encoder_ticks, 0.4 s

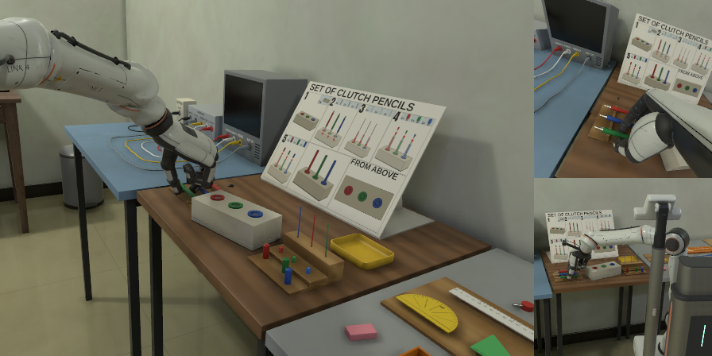R joints -60 3 102 -44 51 64, 419 512 30, -3 30 -95, 100 8 -1, 4, tips 21 49 176, 22 85 178, 9 62 105, -14 57 94, -30 56 84. Torso joints 162. Camera 249 -454 388, 34 89 -32, 94 -34 6
1369,2086,3205,1551,2629,2774,4,21,49,176,22,85,178,9,62,105,-14,57,94,-30,56,84,162

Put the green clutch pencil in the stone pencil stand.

1370,2090,3202,1543,2635,2785,4,21,49,176,22,85,178,9,62,105,-14,57,94,-30,56,84,162
